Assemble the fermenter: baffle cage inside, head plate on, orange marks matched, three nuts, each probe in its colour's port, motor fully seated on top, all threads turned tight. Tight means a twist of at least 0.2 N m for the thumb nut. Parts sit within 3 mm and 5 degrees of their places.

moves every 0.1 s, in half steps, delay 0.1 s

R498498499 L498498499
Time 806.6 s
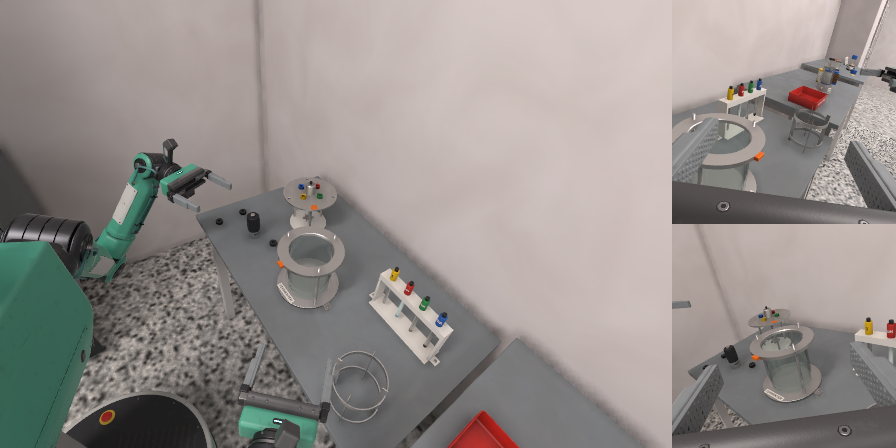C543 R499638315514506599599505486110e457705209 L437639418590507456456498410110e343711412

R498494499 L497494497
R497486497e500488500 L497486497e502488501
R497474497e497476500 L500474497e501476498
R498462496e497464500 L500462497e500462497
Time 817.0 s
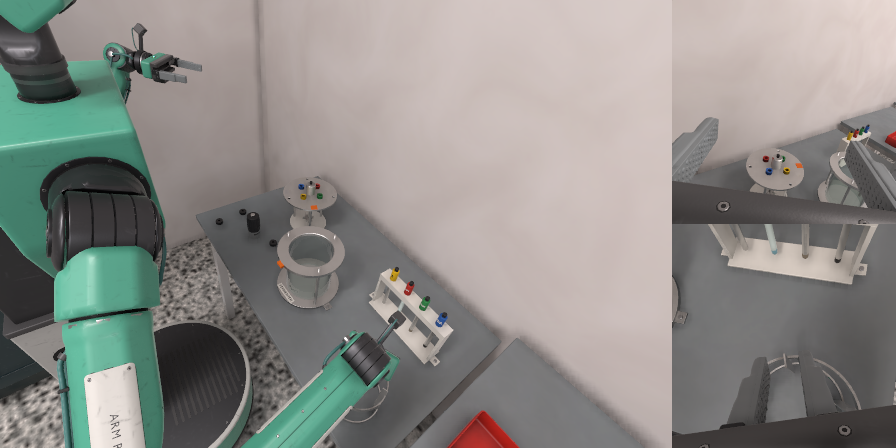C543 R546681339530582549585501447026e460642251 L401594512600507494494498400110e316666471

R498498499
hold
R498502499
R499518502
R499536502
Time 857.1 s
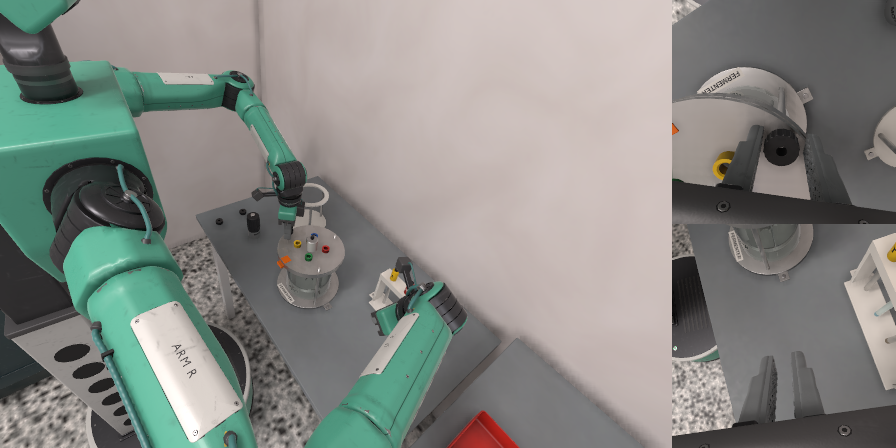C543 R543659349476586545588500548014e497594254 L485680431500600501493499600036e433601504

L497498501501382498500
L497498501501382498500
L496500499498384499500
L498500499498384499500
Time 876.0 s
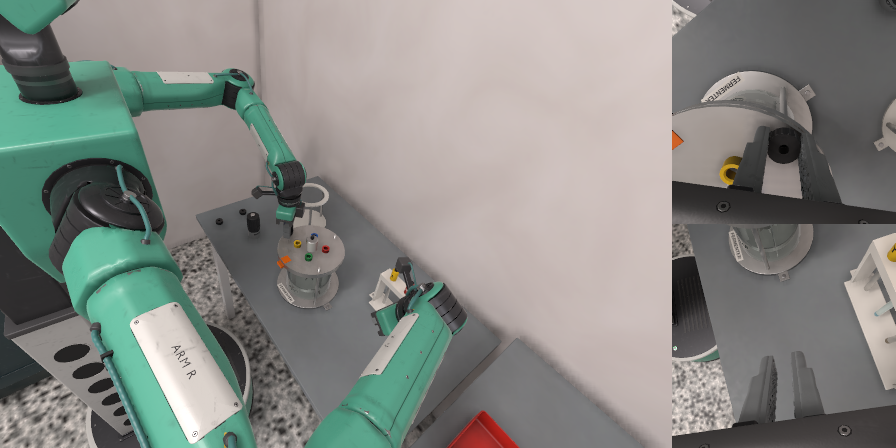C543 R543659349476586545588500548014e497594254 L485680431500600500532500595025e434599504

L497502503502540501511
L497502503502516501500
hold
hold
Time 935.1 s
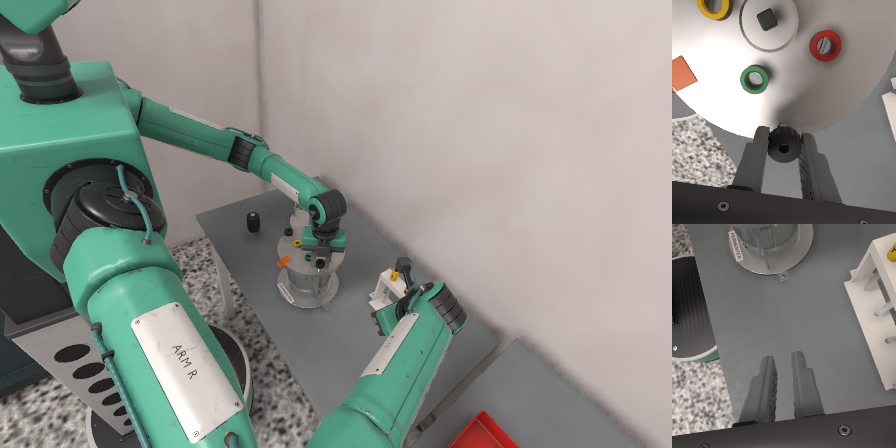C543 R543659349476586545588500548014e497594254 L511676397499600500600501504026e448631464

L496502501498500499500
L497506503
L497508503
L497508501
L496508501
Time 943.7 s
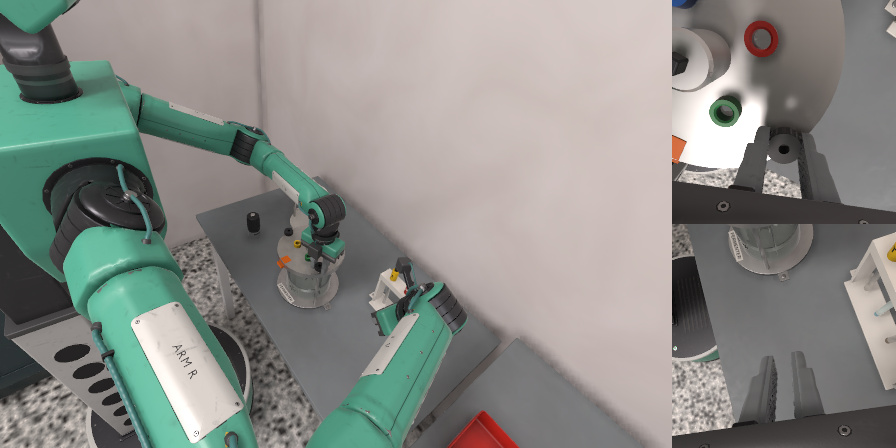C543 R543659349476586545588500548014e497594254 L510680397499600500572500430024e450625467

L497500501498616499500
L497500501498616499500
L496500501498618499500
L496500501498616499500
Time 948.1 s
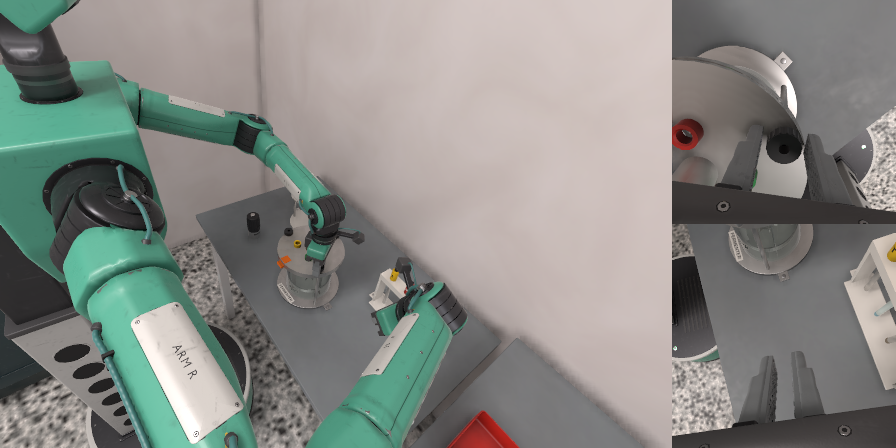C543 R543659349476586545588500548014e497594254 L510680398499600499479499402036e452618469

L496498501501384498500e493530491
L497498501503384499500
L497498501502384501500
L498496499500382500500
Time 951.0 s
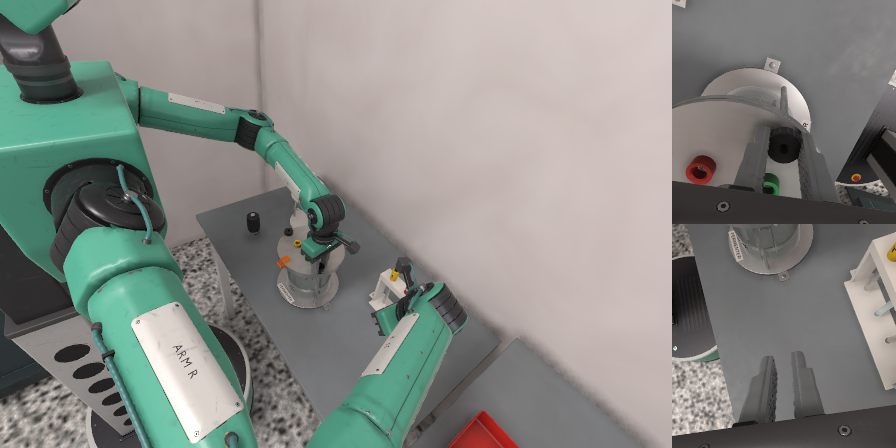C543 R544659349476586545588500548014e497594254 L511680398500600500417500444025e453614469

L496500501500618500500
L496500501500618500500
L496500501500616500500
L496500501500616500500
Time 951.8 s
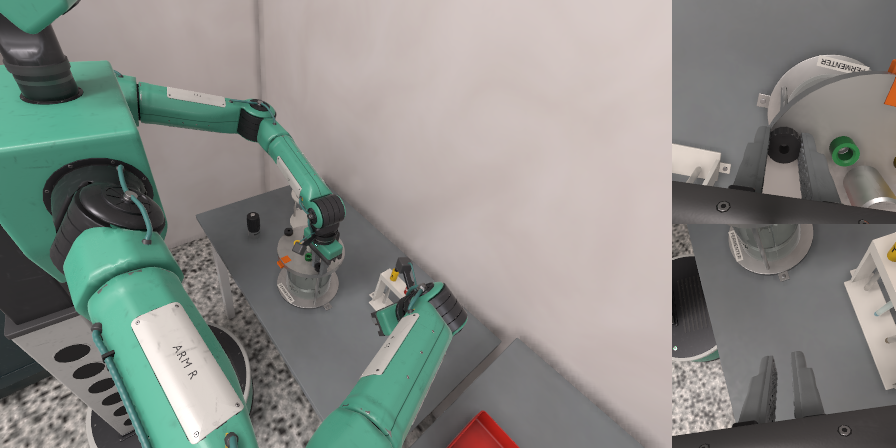C543 R544659349476586545588500548014e497594254 L511680397500600500453500588025e455606469

L493500502500616500500
L493500502500618500500
L493500502500612500500
L493500502500578500500
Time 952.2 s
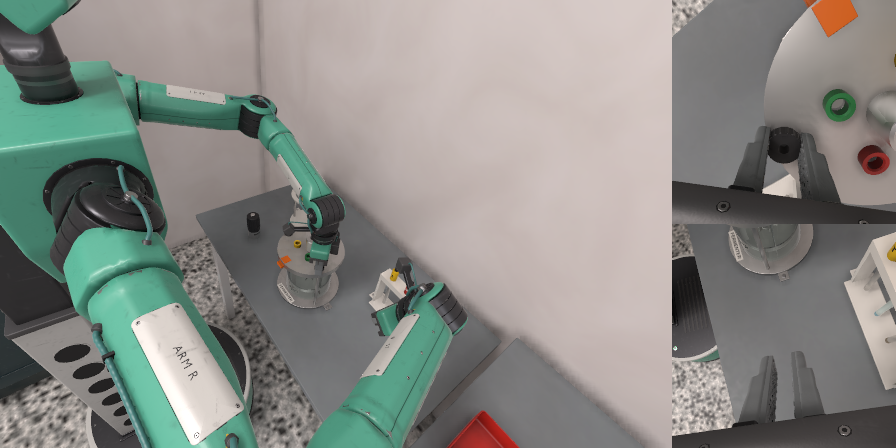C543 R544659349476586545588500548014e497594254 L511680397500600499532501595025e455603469

L493500502502542501512
hold
L496498501500504500500
hold
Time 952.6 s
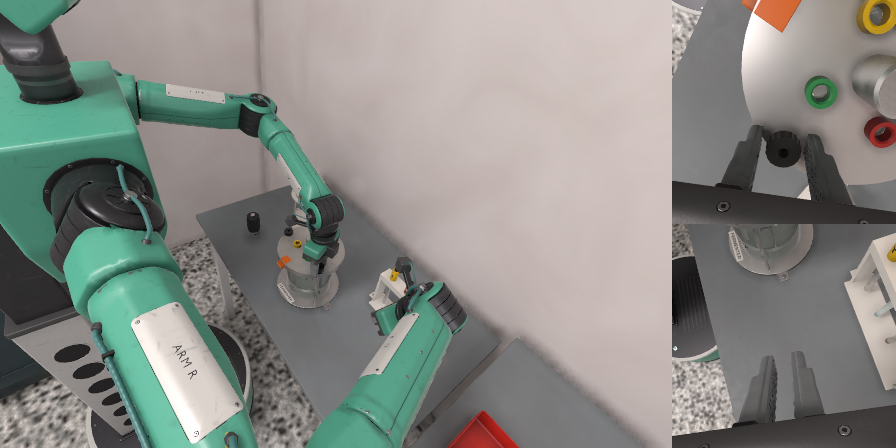C543 R543659349476586545588500548014e497594254 L510680398500600500549500587037e455603469

L498498499500492500500e499512496
L498498499500454500500
L497498501500412500500
L497498501500388500500
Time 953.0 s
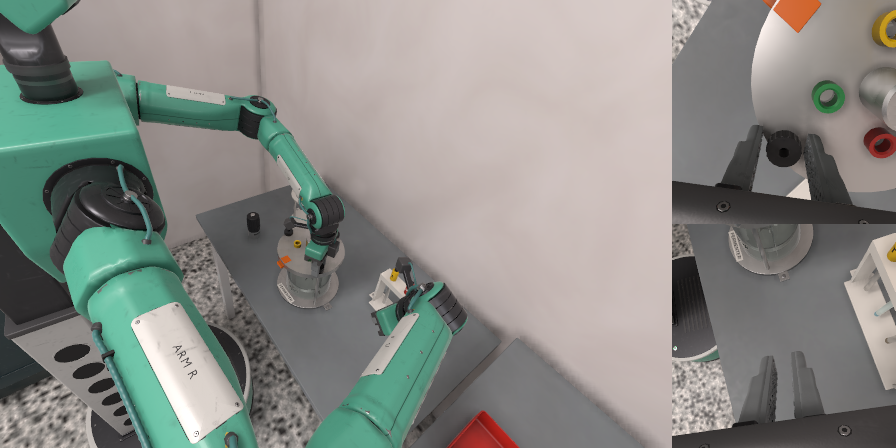C543 R544659349476586545588500548014e497594254 L510680398500600500520500598037e455605469

L498498499500384500500
L498498499500384500500
L497498501501384498500
L497498501501384498500
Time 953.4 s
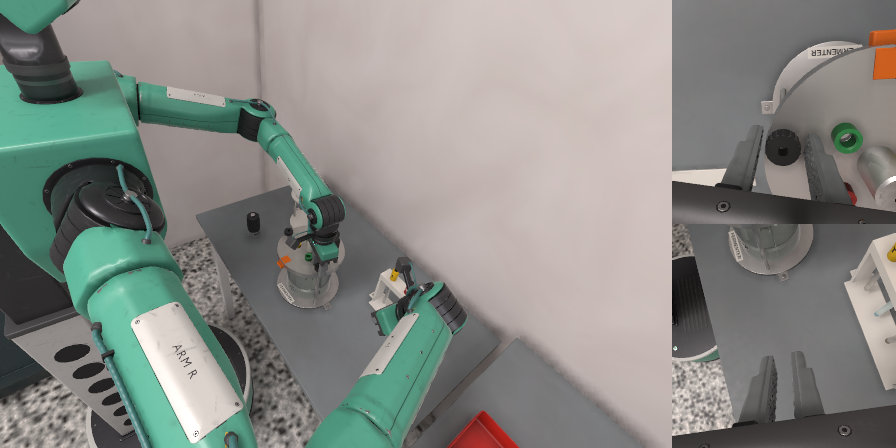C543 R543659349476586545588500548014e497594254 L510680398500600500441500581037e455607469

L497498501500384500500
L497498501500382500500
L497498501501384498500
L498496499501384498500
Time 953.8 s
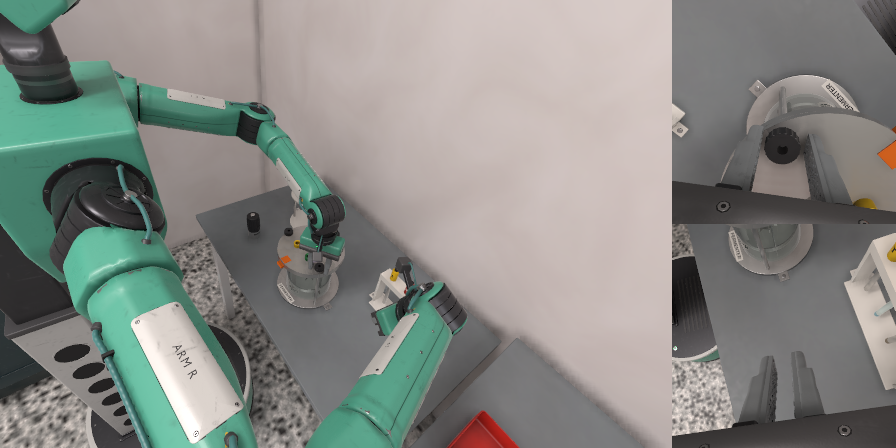C543 R544659349476586545588500548014e497594254 L511680398500600500401500510037e454610469

L496498499500384500500e496524494
L497498501500384500500
L497498501501384498500
L497498501501384498500
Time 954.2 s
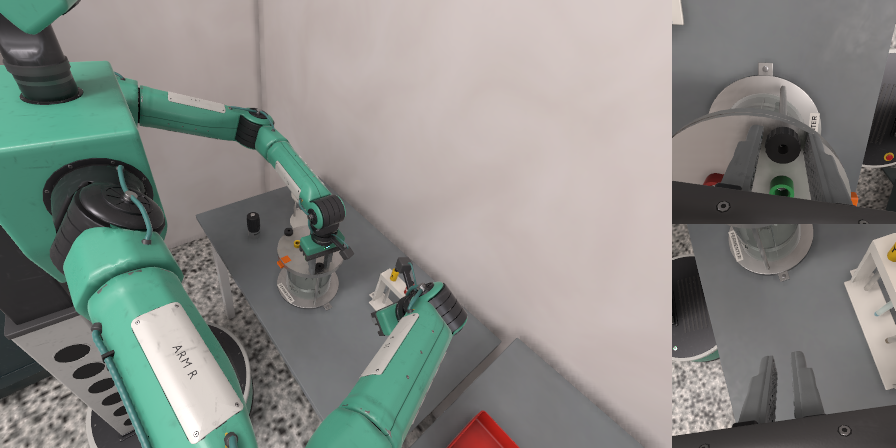C543 R544659349476586545588500548014e497594254 L511680398500600500426500433037e453614469

L496498501500384500500
L497498501500384500500
L497498501500382500500
L498498499501382498500e493530491
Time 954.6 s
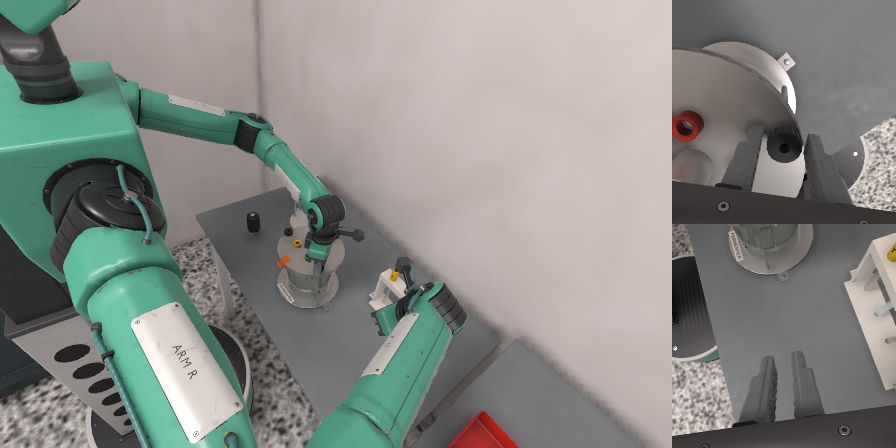C543 R543659349476586545588500548014e497594254 L510680398499600500489500401037e452617469

L498498499501384498500
L496498499500384500500
L497496501500384500500
L497498501500382500500
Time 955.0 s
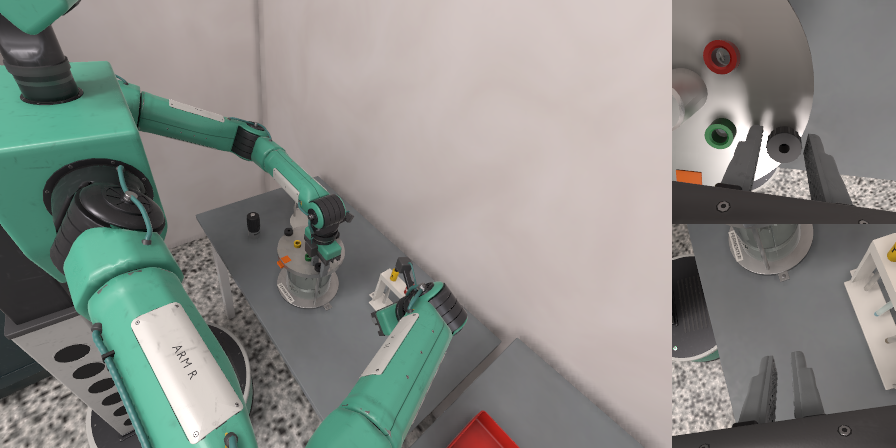C543 R543659349476586545588500548014e497594254 L510680398499600500566500425037e450623468

L498498499500382500500
L498498499500384500500
L497498501500390500483
L497498501500422500500
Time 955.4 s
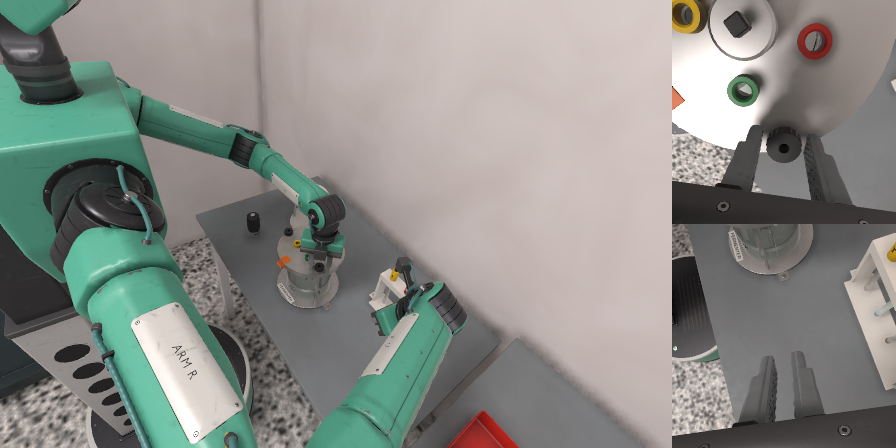C543 R544659349476586545588500548014e497594254 L511680398499600499600501507035e448630465

L496498501500458500500
L498498499501484498500
hold
hold
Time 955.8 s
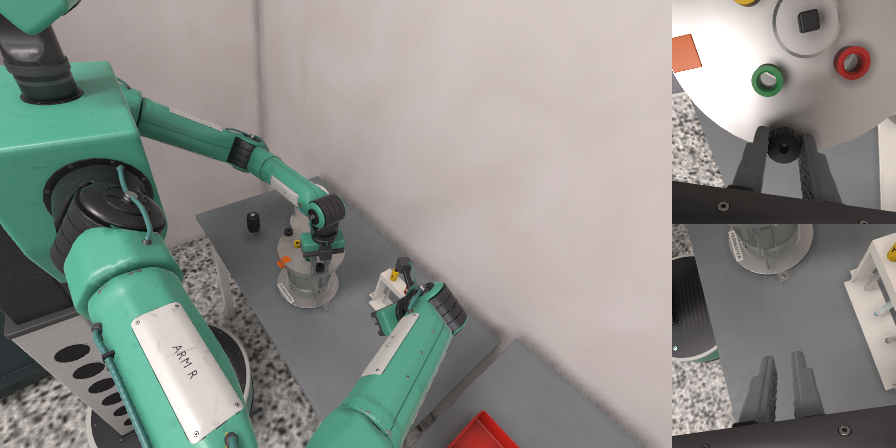C543 R543659349476586545588500548014e497594254 L510680398500600500596500527026e447632465

L498498499500502500490
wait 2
L496498501500546500500
L496498501500592500500e509480505
L496498501500616500500
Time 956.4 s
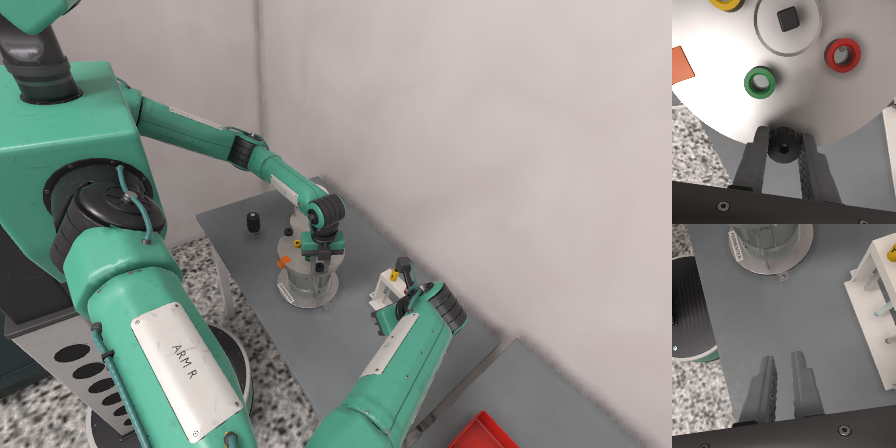C543 R544659349476586545588500548014e497594254 L511680398500600500600500506025e447631465

L496498501500616500500
L496500501500616500500
L496500501500618500500
L496500501500618500500
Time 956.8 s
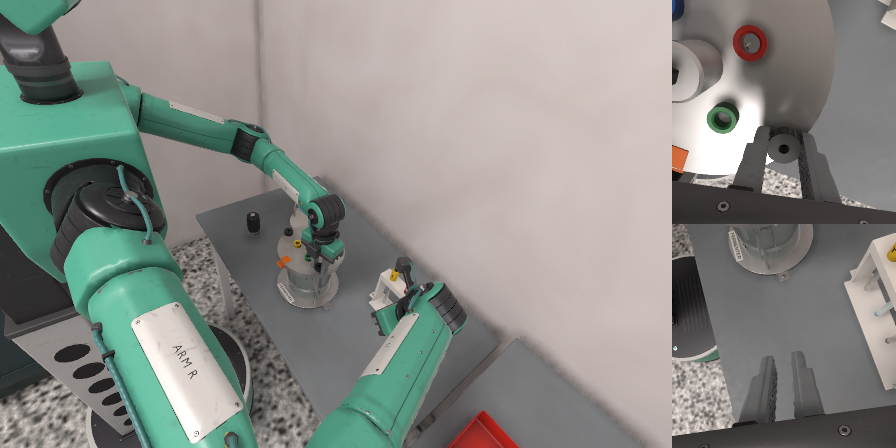C543 R544659349476586545588500548014e497594254 L511680398500600500572500430025e450625467

L496500501500618500500
L496500501500616500500
L496500501500616500500
L496500501500616500500
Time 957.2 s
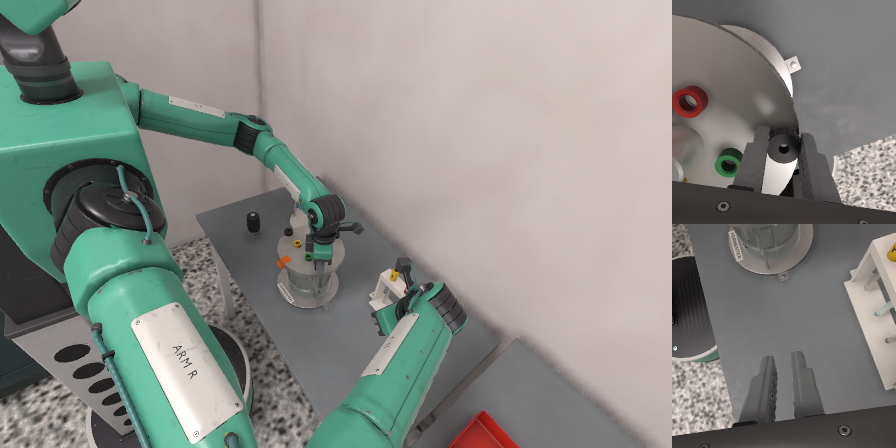C543 R544659349476586545588500548014e497594254 L511680398500600500497500400025e452619469

L496500501500618500500
L496500501500616500500
L495500502500618500500e505488498
L495502502500618500500
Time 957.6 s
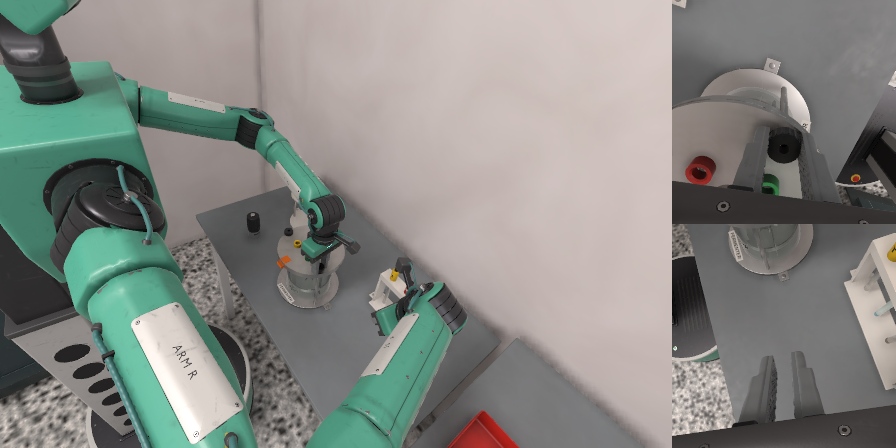C543 R544659349476586545588500548014e497594254 L511680397500600500424500435025e453614469

L495502502500618500500
L495502502500618500500
L495502502500618500500
L495502502500616500500
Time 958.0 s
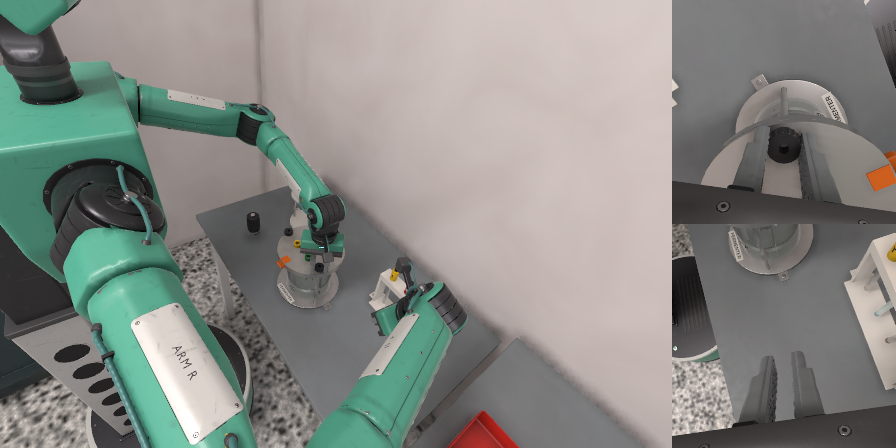C543 R543659349476586545588500548014e497594254 L511680397500600500403500524025e454609469

L495502502500616500500
L495502502500618500500
L495502502500618500500
L495502502500616500500
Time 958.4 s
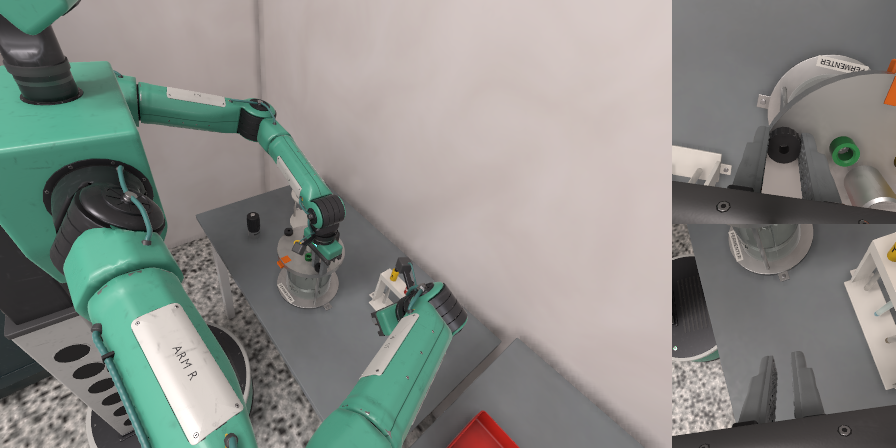C543 R543659349476586545588500548014e497594254 L511680397500600500444500583025e455607469

L495502502500616500500
L495502502500616500500
L495502502500610500500
L495502502500578500500
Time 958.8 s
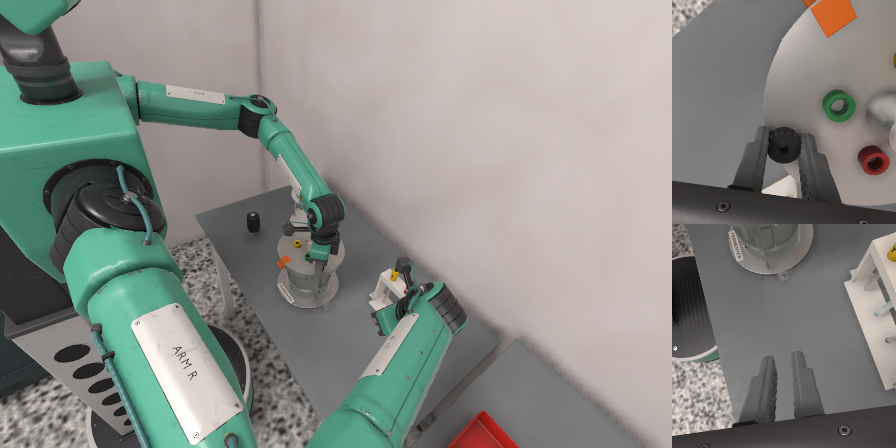C543 R543659349476586545588500548014e497594254 L511680397500600499532500595025e456603469

L495502502500542500511
L495502502500516500500
hold
hold
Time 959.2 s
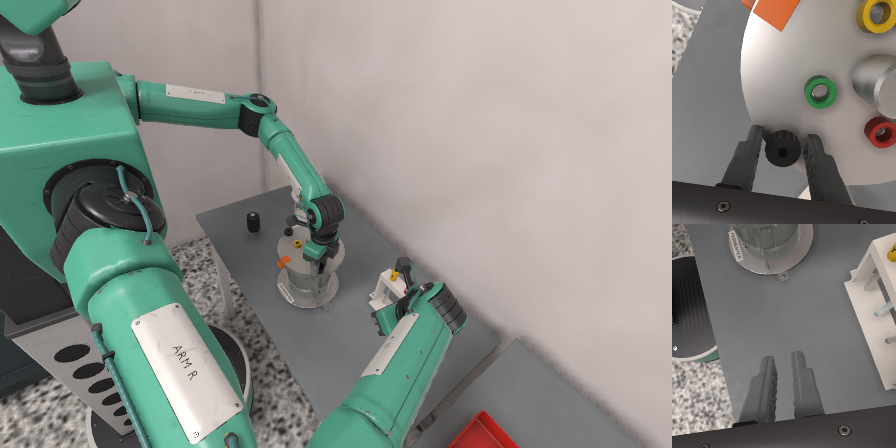C543 R543659349476586545588500548014e497594254 L510681398500600499550501587036e456603469

L496498499500492500500
L498498499500454500500
L498498499500412500500e496516499
L497496501500388500500
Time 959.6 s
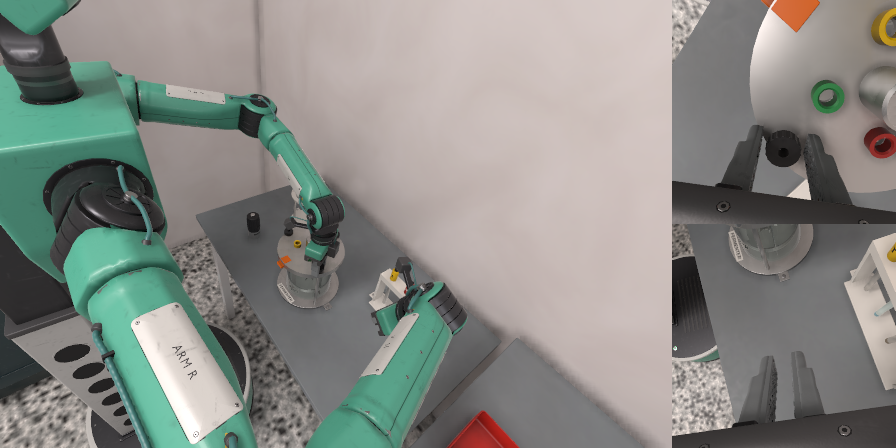C543 R543659349476586545588500548014e497594254 L511680397500600499521501598036e455604469

L497498501500382500500
L498498499500384500500
L498498499500382500500
L497498501501384498500
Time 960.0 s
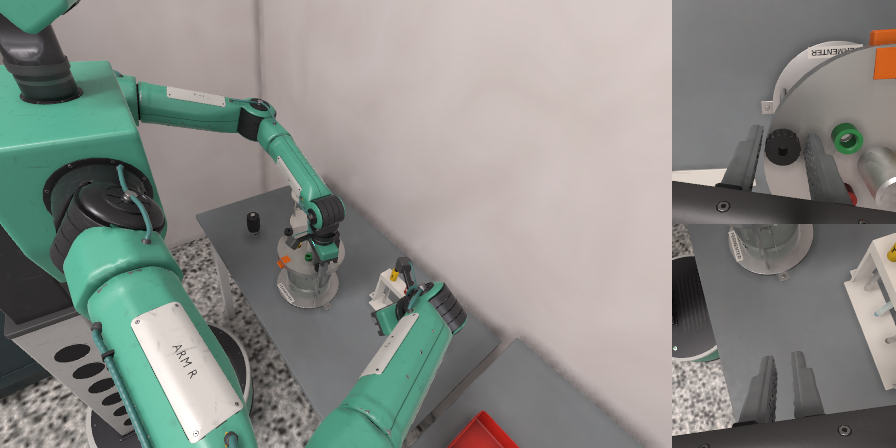C543 R543659349476586545588500548014e497594254 L511680397499600499441500581036e455607469

L497498501501384498500
L496498501500384500500
L497498501500384500500
L497498501500384500500e495524496
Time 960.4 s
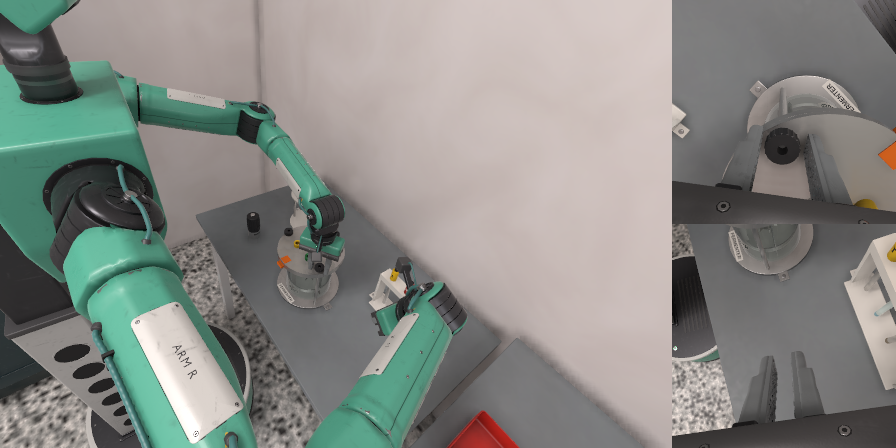C543 R543659349476586545588500548014e497594254 L510680398500600500401500510036e454610469

L497498501500384500500
L496498501500382500500
L497496501501384498500
L498498499501384498500
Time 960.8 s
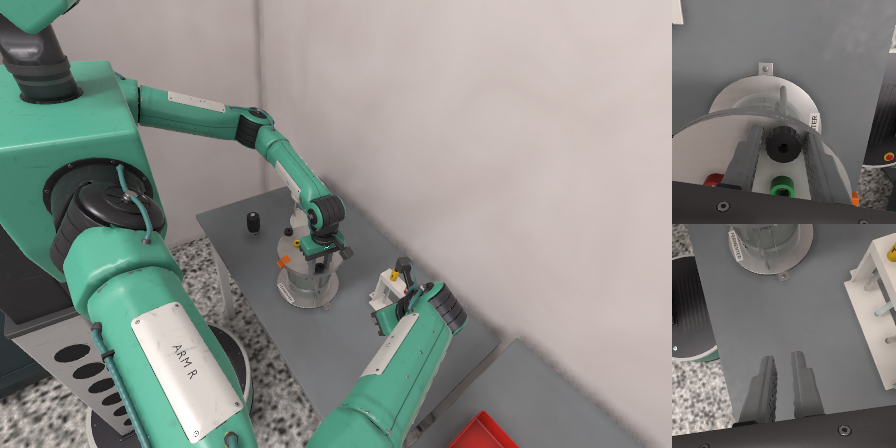C543 R544659349476586545588500548014e497594254 L510680398500600500426499433036e453614469

L498498499500384500500
L498498499500384500500
L497498501500386500500
L497498501500384500500
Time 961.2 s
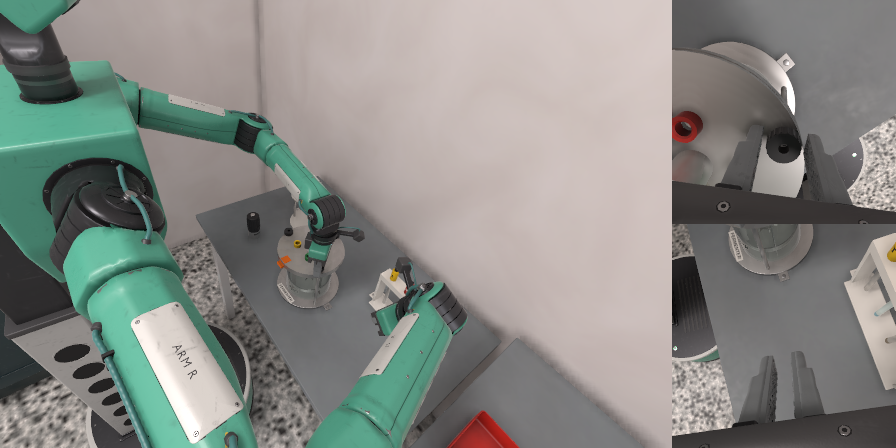C543 R544659349476586545588500548014e497594254 L511680397500600500489500401036e452617469

L497498501500384500500e493530491
L496498499500382500500
L497498501501384498500
L497498501500384500500
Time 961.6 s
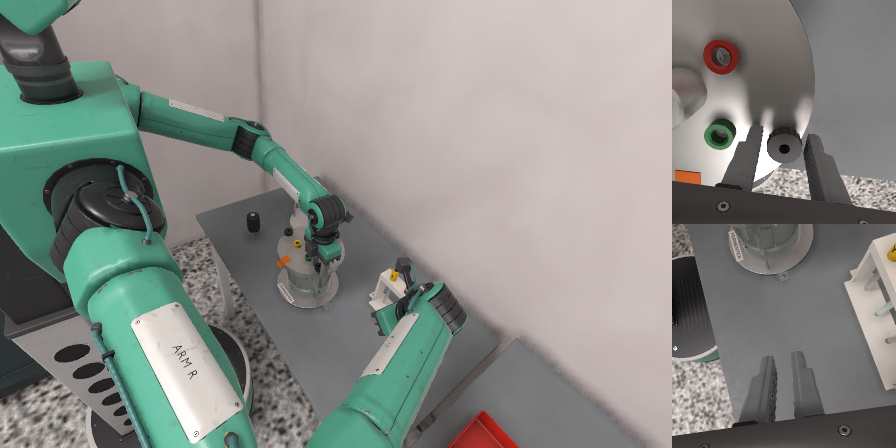C543 R543659349476586545588500548014e497594254 L510680398500600499574500433036e450624468

L497498501500384500500
L498498499500384500500
L498496499500390500484
L496498501500422500500
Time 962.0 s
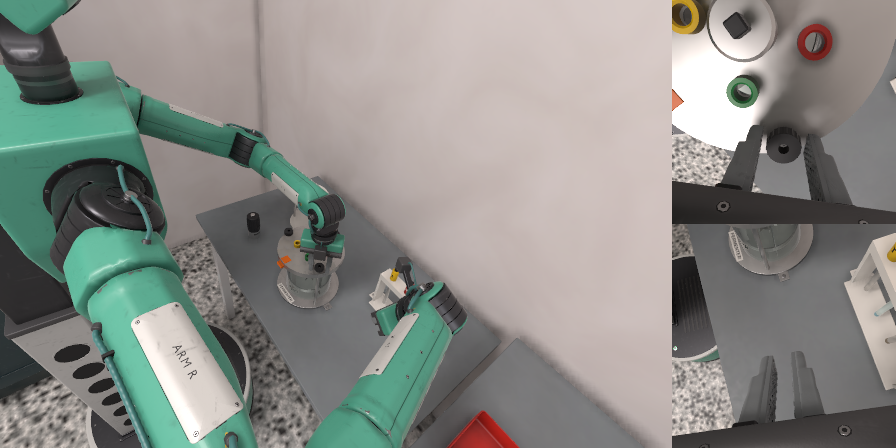C543 R543659349476586545588500548014e497594254 L511680398500600499600500508032e448630466

L496498501500458500500
hold
L498498499500496500500
hold
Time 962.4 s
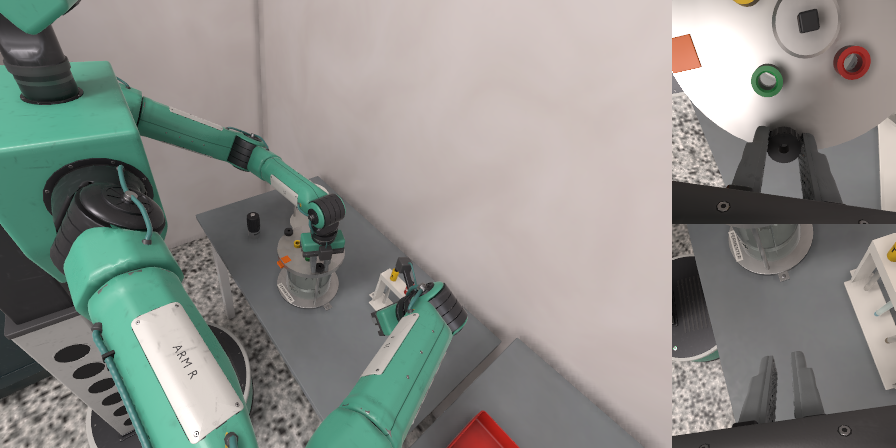C543 R544659349476586545588500548014e497594254 L510680398500600499596500527026e447631465

L497498501500500500490
hold
hold
L496500501500544500500
L496500501500588500500
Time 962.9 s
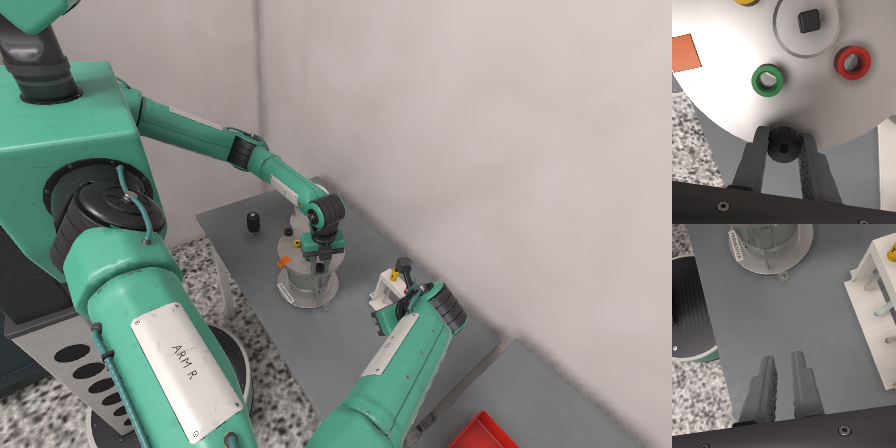C543 R544659349476586545588500548014e497594254 L510680398500600499596500527026e447631465

L496500501500606500500
L496500501500606500500e509478503
L496500501500608500500
L496500501501610498500
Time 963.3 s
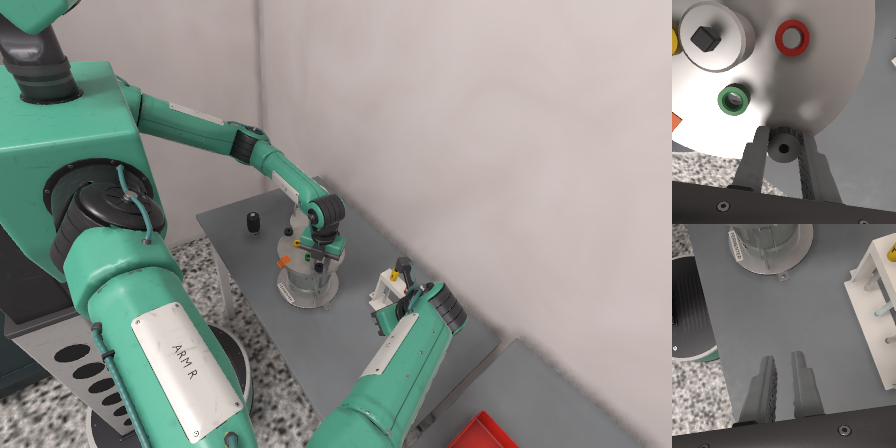C543 R544659349476586545588500548014e497594254 L511680398500600499592500461026e449626467

L496500501501608498500
L496500501500610500500
L496502501500608500500
L496502501498608499500
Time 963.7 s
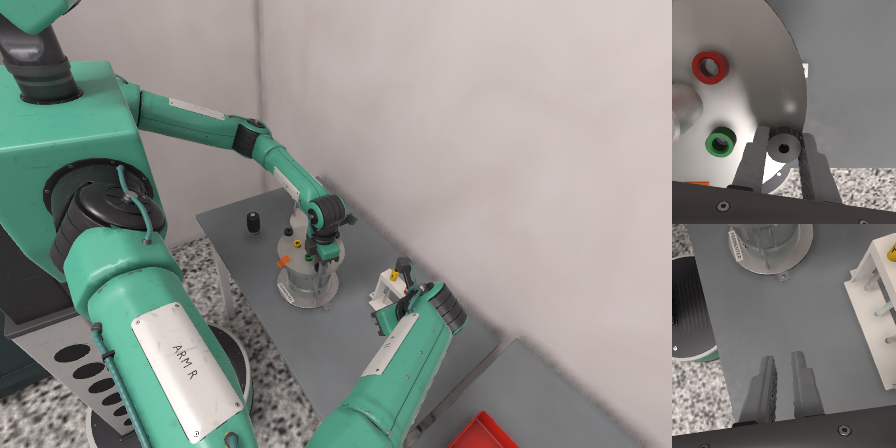C543 R543659349476586545588500548014e497594254 L511680398500600500529500404026e451619468

L496502501498610499500
L496502501498610499500
L496502501498608499500
L496502501498608499500
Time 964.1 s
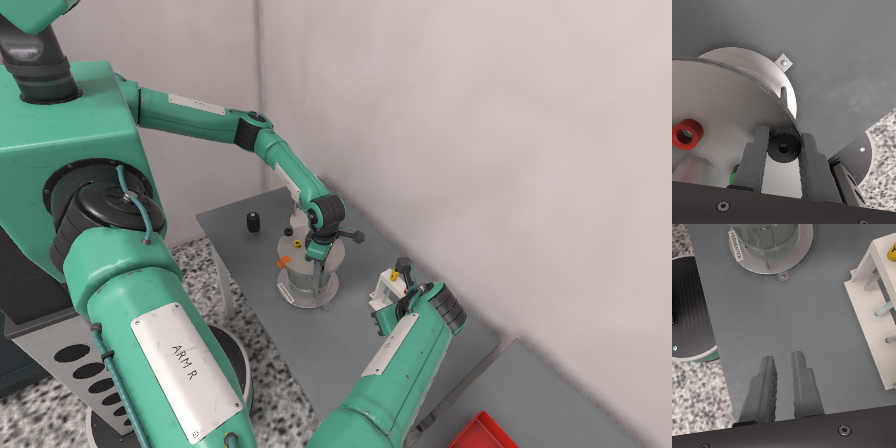C543 R543659349476586545588500548014e497594254 L511680397500600499452499412026e453614469

L496502501500608500500
L496502501500610500500e503492497
L495502502500610500500
L495502502500606500500
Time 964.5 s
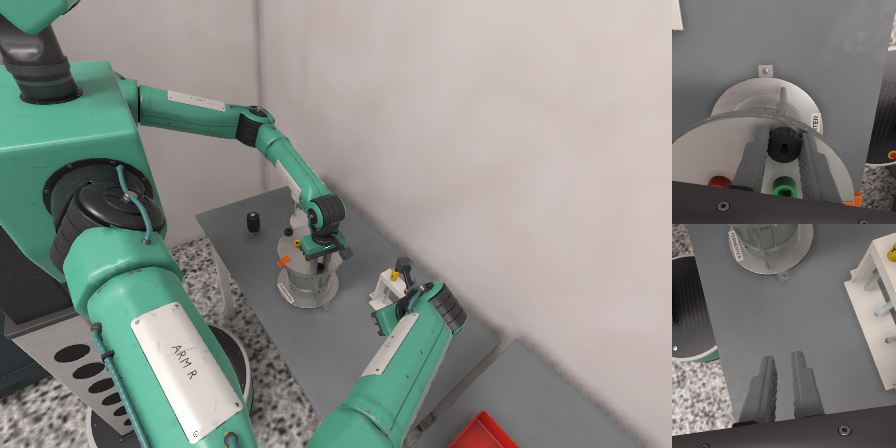C543 R543659349476586545588500548014e497594254 L511680397500600499408499462026e453612469

L495502502500608500500
L495502502500606500500
L495502502500594500500
L495502502500578500500
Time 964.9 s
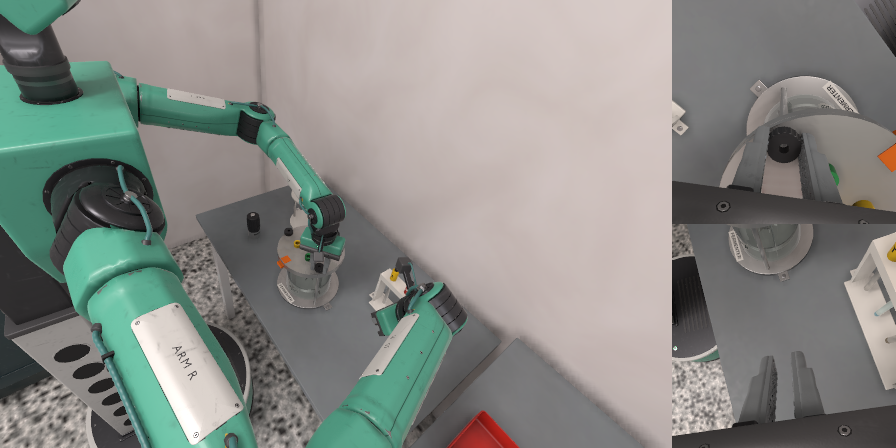C543 R543659349476586545588500548014e497594254 L511680397500600499407500537026e454609469

L495502502500572500500
L495502502500570500500
L495502502500570500500
L495502502499568502500
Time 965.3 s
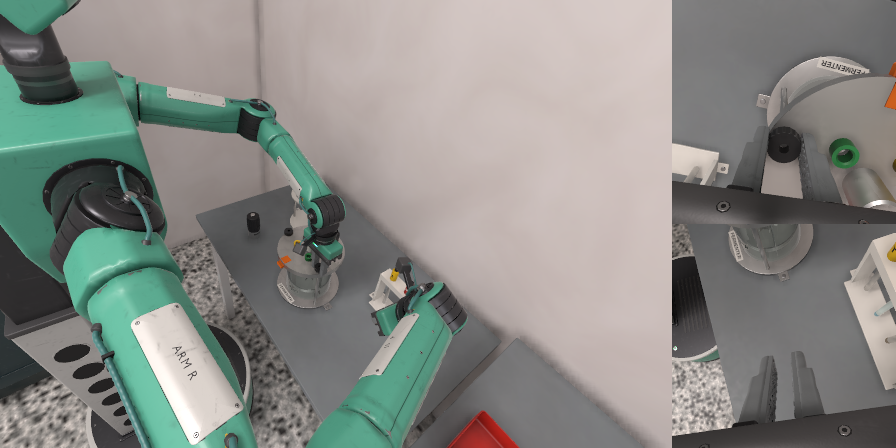C543 R544659349476586545588500548014e497594254 L511680397500600499443501582026e455606469

L495502502499544502500
L495502502500518500500
L495502502502504501504
hold
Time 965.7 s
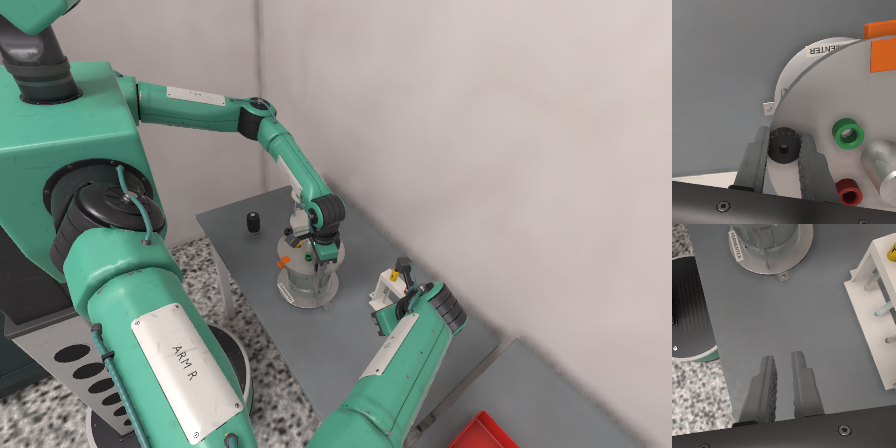C543 R543659349476586545588500548014e497594254 L511680397499600499466501594024e455606469

hold
hold
L495502502500518500500
L495502502500536500500
L495502502500546500500
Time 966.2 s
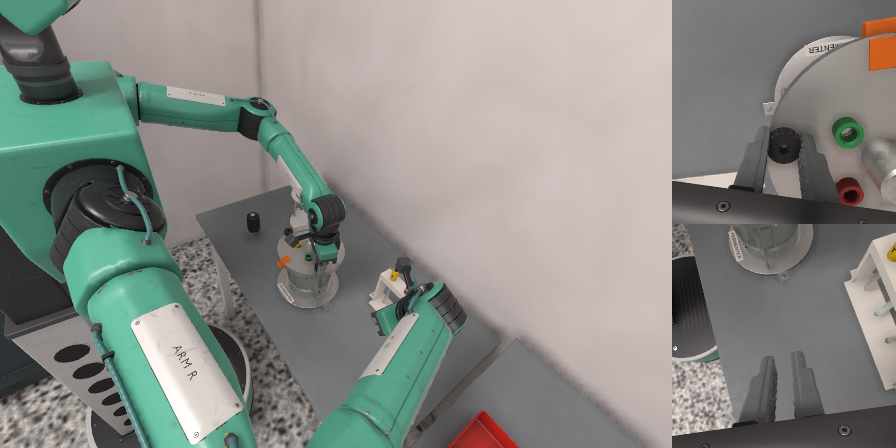C543 R544659349476586545588500548014e497594254 L511680397499600499473501596025e455605469

L495502502500546500500
L495502502500532500500
hold
hold
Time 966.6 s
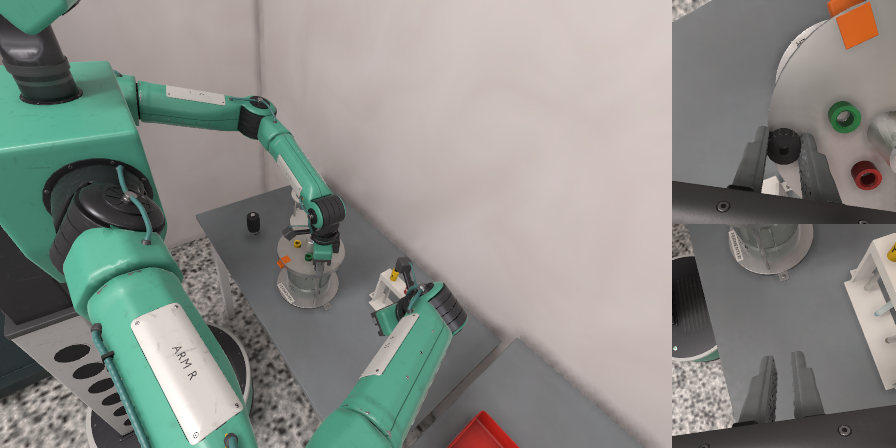C543 R543659349476586545588500548014e497594254 L511680397499600499497501600025e455605469

L497498501500500500500
hold
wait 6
L497498501500500500511
hold
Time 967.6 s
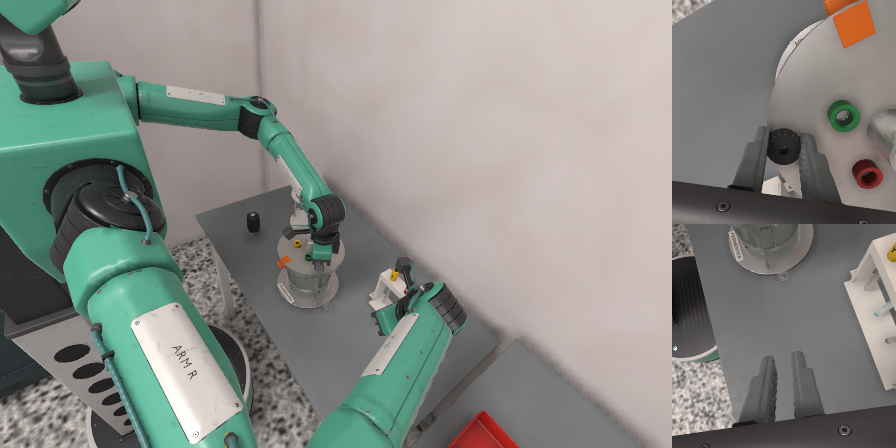C543 R543659349476586545588500548014e497594254 L511680397499600499498501600027e455605469

hold
L496498499501472498500
L496500501503428499500
L496500501502398501500
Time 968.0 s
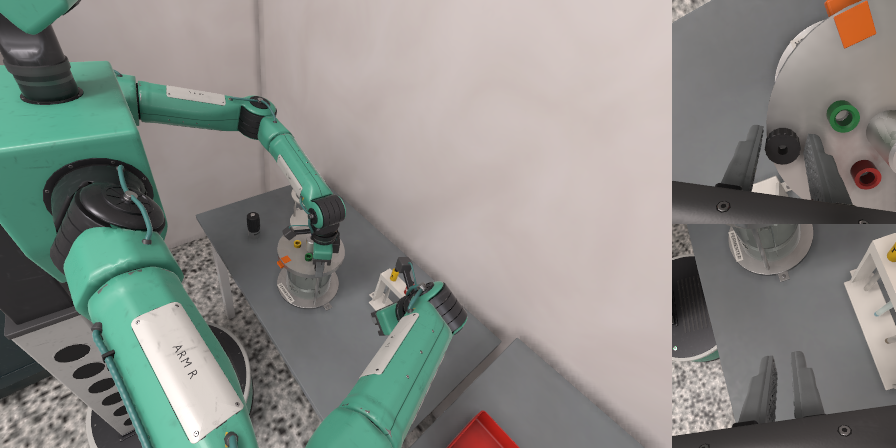C543 R544659349476586545588500548014e497594254 L511680397499600499491501600036e455605469

L497500501500386500500
L497498501500384500500
L497498501500384500500
L497498501502382501500
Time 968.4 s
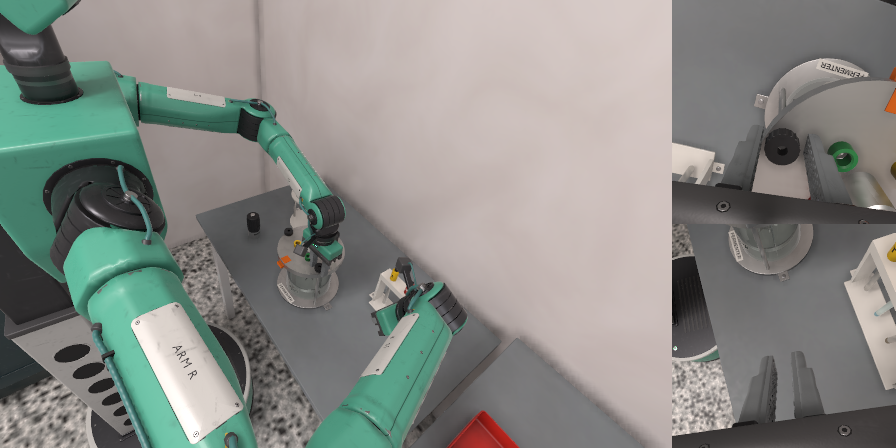C543 R544659349476586545588500548014e497594254 L510681398499600499418499557036e455608469

L497498501502384501500
L496482501500412500500
L496458501496454499500
L490436511490478498500
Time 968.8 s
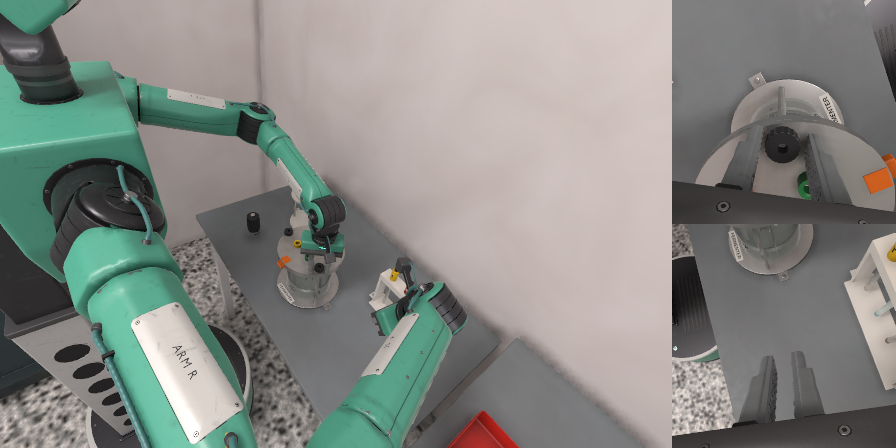C543 R544659349476586545588500548014e497594254 L510680398498600499400498494036e454609469

L478428526482478498500
L465432551478474496500
L453446572477474494500
L444466584481478493500
